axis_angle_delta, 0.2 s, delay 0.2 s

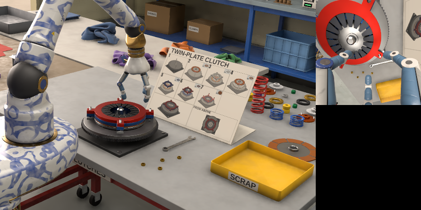R 537 11 169, 6 -7 -100, 71 -69 9, 82, tips 0 -52 147, 41 24 146, -41 24 146. Base. Camera -721 -1141 822, 71 60 -37, 66 -75 6

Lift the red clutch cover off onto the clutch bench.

position: 0.6 1.2 0.2; rotation: -0.01 -0.32 -0.95 1.1; gripper: 8.6; thumb: 0.0 0.1 -0.1; index: 0.3 0.2 0.1; middle: -0.3 0.2 0.1
base: 0.0 0.0 0.0
